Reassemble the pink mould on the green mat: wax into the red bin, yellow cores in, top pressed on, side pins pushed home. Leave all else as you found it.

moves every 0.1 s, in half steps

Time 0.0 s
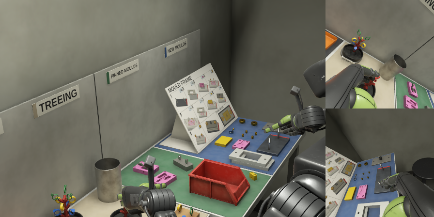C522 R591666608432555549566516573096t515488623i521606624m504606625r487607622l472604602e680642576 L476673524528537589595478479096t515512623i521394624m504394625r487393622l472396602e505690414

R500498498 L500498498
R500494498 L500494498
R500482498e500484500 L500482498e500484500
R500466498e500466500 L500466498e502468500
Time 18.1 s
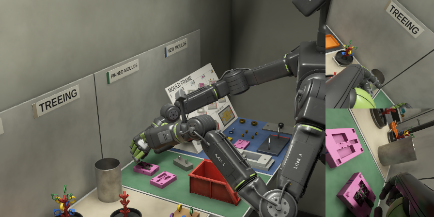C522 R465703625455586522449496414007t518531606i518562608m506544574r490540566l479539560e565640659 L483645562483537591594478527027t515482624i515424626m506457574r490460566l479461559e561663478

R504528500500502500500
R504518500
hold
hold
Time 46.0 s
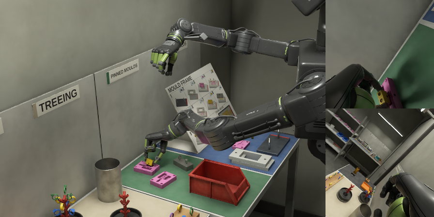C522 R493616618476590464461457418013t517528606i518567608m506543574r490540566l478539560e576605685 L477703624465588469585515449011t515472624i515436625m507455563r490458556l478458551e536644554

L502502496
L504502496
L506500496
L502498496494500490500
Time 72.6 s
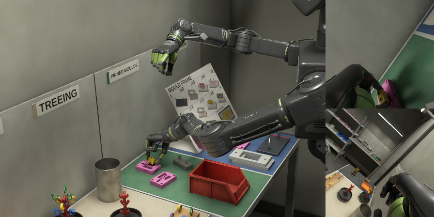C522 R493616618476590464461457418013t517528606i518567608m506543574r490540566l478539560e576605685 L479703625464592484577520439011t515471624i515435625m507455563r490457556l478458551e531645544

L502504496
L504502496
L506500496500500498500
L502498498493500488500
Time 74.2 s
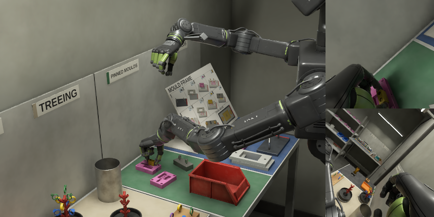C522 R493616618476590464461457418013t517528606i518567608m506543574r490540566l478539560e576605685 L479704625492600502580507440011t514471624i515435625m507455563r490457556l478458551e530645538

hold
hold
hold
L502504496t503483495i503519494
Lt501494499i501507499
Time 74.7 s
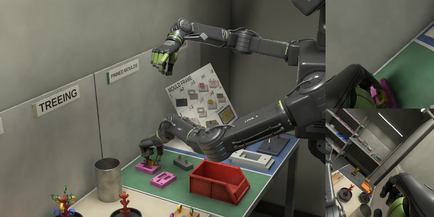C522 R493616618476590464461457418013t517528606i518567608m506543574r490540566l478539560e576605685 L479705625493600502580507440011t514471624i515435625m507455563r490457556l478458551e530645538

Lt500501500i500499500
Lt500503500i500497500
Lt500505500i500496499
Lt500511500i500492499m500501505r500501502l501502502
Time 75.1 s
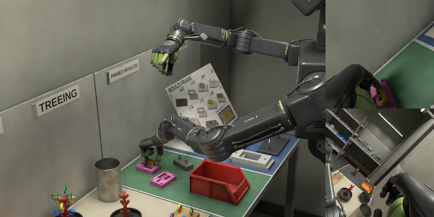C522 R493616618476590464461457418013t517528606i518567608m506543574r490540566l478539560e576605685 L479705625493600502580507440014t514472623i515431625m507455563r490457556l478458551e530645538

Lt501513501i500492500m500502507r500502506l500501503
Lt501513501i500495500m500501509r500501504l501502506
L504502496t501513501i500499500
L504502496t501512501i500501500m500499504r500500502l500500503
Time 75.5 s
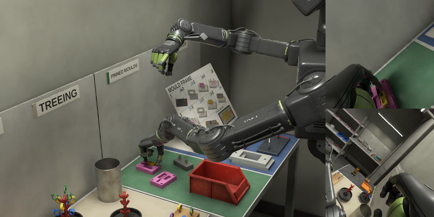C522 R493616618476590464461457418013t517528606i518567608m506543574r490540566l478539560e576605685 L478704625492600502580507440023t515479623i515424625m507457571r490459561l478460556e530645538

L504500496t501510501l500500502
L504500496t501508501r500500502l500500502
L504498496m500500501r500500502
Lt501504501r500500502
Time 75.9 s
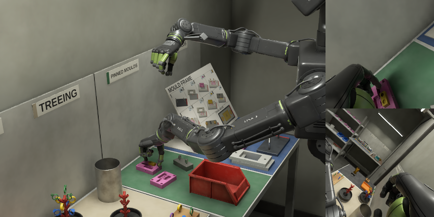C522 R493616618476590464461457418013t517528606i518567608m506543574r490540566l478539560e576605685 L479704625493600502580507440033t516488624i515425625m507456574r490459563l478461559e530645538

Lt500496500r500500502
Lt499493500
Lt499493499r500501501
Lt499495500r500501501
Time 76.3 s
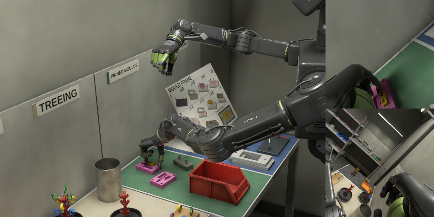C522 R493616618476590464461457418013t517528606i518567608m506543574r490540566l478539560e576605685 L479704625492600502580507440030t515485625i515425625m507456574r490459565l478461559e530645538

Rt501497504i499504506 Lt500496500
Rt501487514i497515515 Lt500496500
Rt499473517i497530516
Rt498466512i499533509
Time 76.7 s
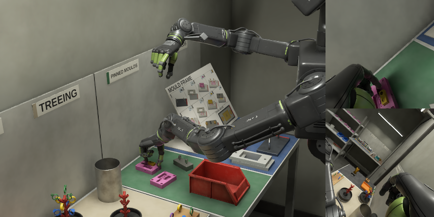C522 R493616618476590464461457418033t518515620i515583623m506543574r490540566l478539560e576605685 L479704625492600501580507440027t515483625i515425625m507456574r490460566l478461559e530645538

Rt499474504 Lt499496499
Rt499486499
Rt499494499
Ri500501500 Lt500498500
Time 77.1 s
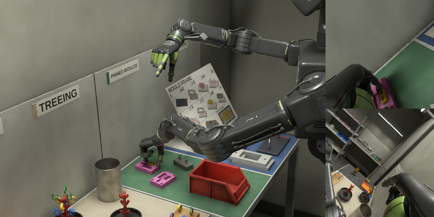C522 R493616618476590464461457418070t516489623i515605624m506543574r490540566l478539560e576605685 L479704625492600501580507440025t515481624i515425625m507456574r490460566l478461559e530645538

hold
hold
R506506498500504498500t500508502i500494502 L502492498t500505500i500494500
R514514497498508496500t500514502i500488502 L502486496t500518500i500484500
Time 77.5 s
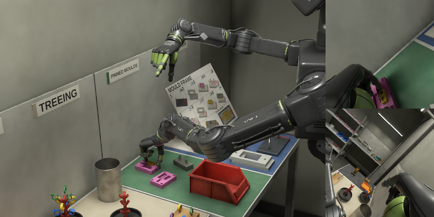C522 R493617618477590464460457419070t515489623i515604624m506543574r490540566l478539560e577605686 L479704625492600502580507440025t515481624i515424625m507456574r490460566l478461559e530645538

R522530497498516494500t500515501i500488501 L505476486498500502500e489486486
R530542497498524490500i500491500 L511470472494502504500
R538550498495530488500 L518468447490502506500t500504500
R542556496495532486500i500493499 L523472423484502509500
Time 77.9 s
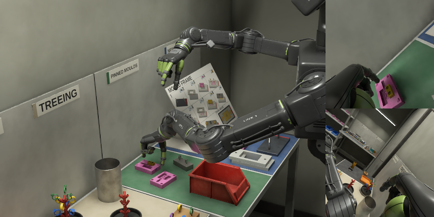C522 R498624618477591465448458426048t515504627i515591626m506543574r490540566l478539560e584607692 L480699621490599499579507439050t514498624i515409625m507456574r490460566l478461559e527643531

R542560496495532484500t500501498i500491500 L528474407480502511500
R540560496493532484500t500504500i500501500 L530476399479502513500
R542562496493534486500t500506500i500497500m500500499r500500499l501500499e533488517 L531478395479502513500e495484422
R542562496495534486500t500504500i500497500m500500501r500501500l501500500 L533480394476502511500e497478424
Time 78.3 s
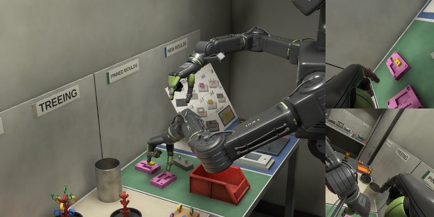C522 R507639618478592467425463445043t515508625i515587626m506543574r490540566l478539560e593605697 L486694598480597483577505437050t515498625i515409625m507456574r490460566l478461559e526641514

R544562496495532484500t500503500i500497500 L531478395476502511500e501478426
R542562496493532484500t500499500i500501500m500500501r500500501 L532478397479502513500e507480430
R542564498493534484500t500504500i500496500m500500499r500500499l500500499 L530480403479502513500
R540562498493534484500t500503500i500498500m500500499r500499500l499500500 L526482415480502509500
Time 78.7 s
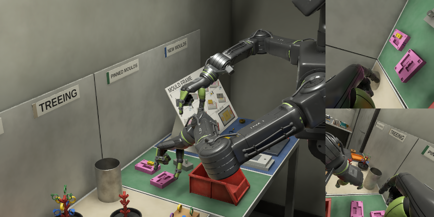C522 R516653618481593468411470467039t515510625i515583626m506543575r490540566l479539560e598610699 L493689576471590469576503435050t515498625i515409625m507456574r490460566l478461559e527636498

R540564500495536484500i500497500r500500499l500500499 L519488435484500507500
R540564498495534486500t500499500r500500501l500500501 L512492459490500504500
R540564498495534486500t499500500i500501500l501500500 L507496482
R540564500495534486500
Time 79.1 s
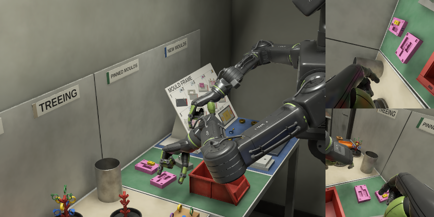C522 R525667618483593469402480492035t515512625i515581626m506543574r490540566l479539560e600622698 L495687566467587463575500434050t515498625i515409625m507456574r490460566l478461559e529635491

R542566498493534486500t500501500
R542566498493532486500e506544490
R542570498495532484500
R542570498495532484500
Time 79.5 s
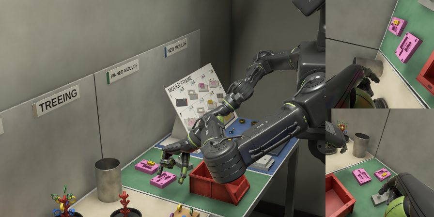C522 R532680618485594468402489514035t515512625i515582626m506543574r490540566l479539559e602632696 L495687566468587462575500434050t515498625i515409625m507456574r490460566l478461559e529635491

R538570498495530486500
R532564499495526488500
R524548499498518492500
R516530499500512496500e500516492
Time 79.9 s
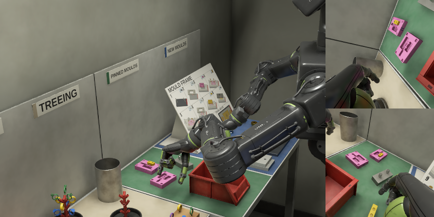C522 R540695618487594468406499535035t515512625i515582626m506543574r490540566l479539559e604642693 L495687566468587462575500434050t515498625i515409625m507456574r490460566l478461559e529635491

R508514500
hold
hold
L502498498
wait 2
R500498500
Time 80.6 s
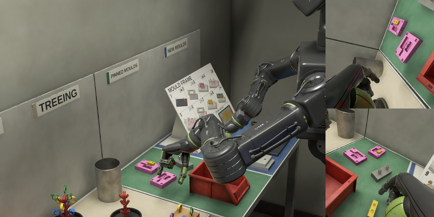C522 R541697618487594468407500537035t515512625i515582626m506543574r490540566l479539559e604642692 L495687565468587462575500434050t515498625i515409625m507456574r490460566l478461559e529635491

hold
hold
hold
R500508498
R498518496
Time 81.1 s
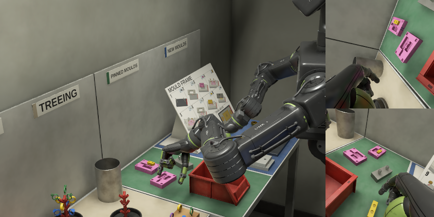C522 R540698618487594468407500537035t515512625i515582626m506543574r490540566l479539559e604642692 L495687565468587462575500434050t515498625i515409625m507456574r490460566l478461559e529635491

R498528496500502498500
R498532496
R500528498
R502518500
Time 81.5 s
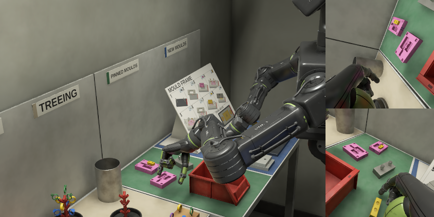C522 R540705617488594468408501538035t515512625i515582626m506543574r490540566l479539559e603646690 L495687565468587462576500434050t515498625i515409625m507456574r490460566l478461559e529635491

hold
R502500500
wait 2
Rt500505500i500495500
hold
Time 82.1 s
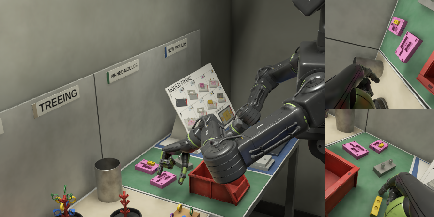C522 R540706617488594468408501538034t515513625i515581626m506543574r490540566l479539559e604646690 L495687565468587462575500434050t515498625i515409625m507456574r490460566l478461559e529635491

hold
Rt500504500i500494500
Rt500504500i500494500
Rt500504500i500494500
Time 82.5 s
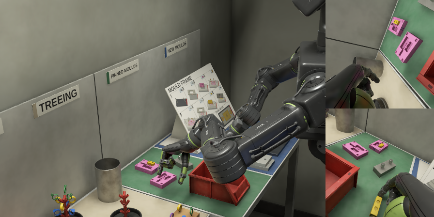C522 R540706618488594468408501538025t515519625i515573626m506543574r490540566l479539559e604646690 L495687565468587462575500434050t515498625i515409625m507456574r490460566l478461559e529635491

Rt500505500i500493500
Rt500504499i500494499
Rt501514497i502485496m500500498r500500498l500500498
Rt502524493i503477492m500500497r500500497l500500497
Rt502527493i503475492m500500497
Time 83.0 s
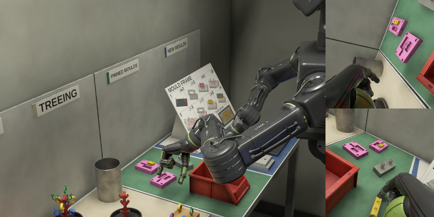C522 R540706618488594468408501538021t515521624i516569625m506543572r490540564l479539558e604646690 L495687565468587462575500434050t515498625i515409625m507456574r490460566l478461559e529635491

Rt502527492i503475492m500500497r500500497l501500497
Rm500500497r500500497
Rm500500497l501501498
Rt502525493m500500497r500500497l500500498
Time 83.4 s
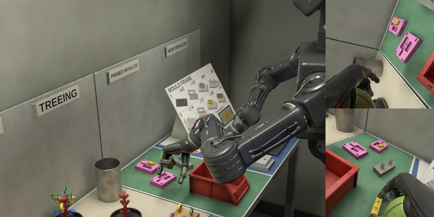C522 R540706618488594468408501538019t515523624i514569625m507543568r491540561l479540555e604646690 L495687565468587462575500434050t515498625i515409625m507456574r490460566l478461559e529635491

hold
Rm500500497r500500497l500500498
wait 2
R500492498m500501498r499501499l500501499
R498482498
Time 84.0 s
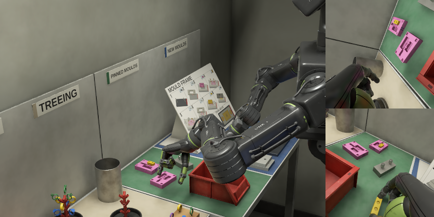C522 R540706618488594468408501538019t515523624i514569625m507543565r491540558l479540552e604646690 L495687565468587462575500434050t515498625i515409625m507456574r490460566l478461559e529635491

R488466501502502500500
R476452501504504500500t501525493m500501499r500501499l500501499e470480499
R454442500508506500500e450476490
R434440501510508500500e435474481
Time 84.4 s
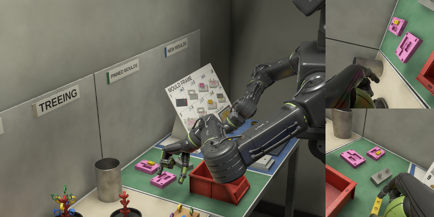C522 R536698618487595470408500540020t515523624i514569625m507545563r490541557l478541551e598643690 L495687565468587462576500434050t515498625i515409625m507456574r490460566l478461559e529635491

R416448500512510497500r500502499l500501500
R406458500516512497500
R400468500516514499500
R398476500516514499500e423482443
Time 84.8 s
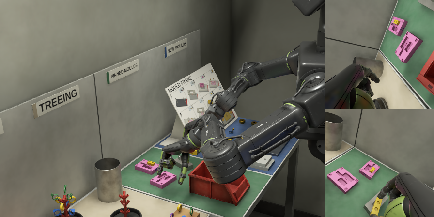C522 R514688618486597482413496548020t515523624i514569625m507545563r490543556l478542551e582639681 L495687565468587462575500434050t515498625i515409625m507456574r490460566l478461559e529635491

R398486502516514499500e427480439
R396492503518514499500
R398504502516514499500
R402516502516514499500
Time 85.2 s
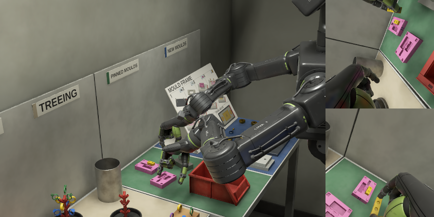C522 R491686619487599496418492557020t515523624i514569625m507545563r490543556l478542551e567636667 L495687565468587462576500434050t515498625i515409625m507456574r490460566l478461559e529635491

R416528502514512499500
R434536501512510501500e465502425
R458534502508506502500
R478524503
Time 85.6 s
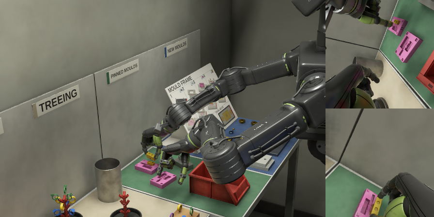C522 R476693619488599505422487562020t515523624i514569625m507545563r490543556l478542551e560636651 L495687565468587462576500434050t515498625i515409625m507456574r490460566l478461559e529635491

R494514502
hold
R502500502
hold
